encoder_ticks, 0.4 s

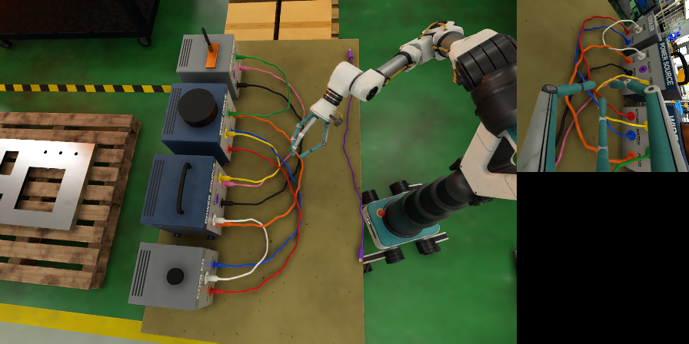R joints -34 43 17 142 54 -48 50, 455 -282 122, 71 44 -55, 69 -59 41, 34, tips 0 -24 199, 20 11 199, -20 11 199. Torso joints 408. Base. Camera 580 96 1089, 2 -34 -94, -96 27 -12
1664,2534,2240,3661,2666,1500,2620,34,0,-24,199,20,11,199,-20,11,199,408,0,0,2048

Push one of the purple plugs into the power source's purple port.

1791,2555,2016,3685,2594,1440,2629,33,0,-24,199,20,12,199,-20,11,199,408,0,0,2048
